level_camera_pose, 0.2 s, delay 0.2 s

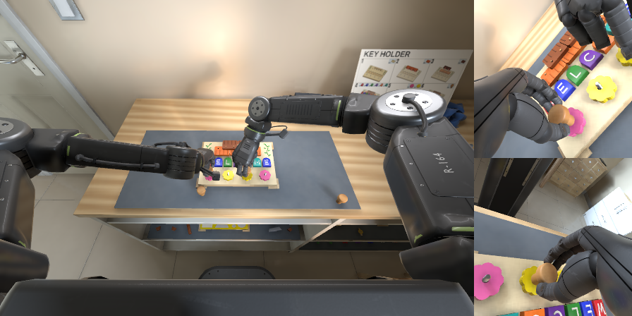R 33 503 316, 0 100 0, -55 0 -83, 24, tips 12 20 105, 20 56 105, 6 56 105, -9 34 55, -18 33 49. L -94 503 317, 0 100 0, -20 0 -98, 23, tips 13 -21 105, 20 -57 106, 5 -56 105, -8 -34 55, -17 -33 50. Base. Head 0 54. Camera 571, 0 81 59, 100 0 0
R508626329500600500445500417024t500500500i500500500m500500500r500500500l500500500 L476626329500600500480500402023t500500500i500500500m500500500r500500500l500500500 B500500500 E500500

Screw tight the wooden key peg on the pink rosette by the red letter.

R508626329500600500402500478007t502514496i499495498m499494497r500500498l501500499 L476626329499600500417499444006t501485496i499507498m500506498r499500498l500500499
